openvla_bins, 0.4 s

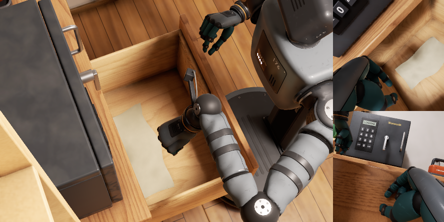R 125 -184 1657, -48 85 23, -64 -15 -76, 6, tips 15 32 124, 15 62 126, 6 44 74, -10 40 66, -21 39 60. L 31 70 1444, 21 30 93, 94 -31 -12, 6, tips 15 -32 125, 15 -62 125, 7 -44 74, -10 -40 66, -21 -39 59. Camera 2126, 1 -37 -93

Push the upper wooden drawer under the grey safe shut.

126 132 136 129 130 129 16 128 128 128 128 128 128 128 128 128 128 128 128 128 128 128 128 128 128 128 128 128 16 128 128 128 128 128 128 128 128 128 128 128 128 128 128 128
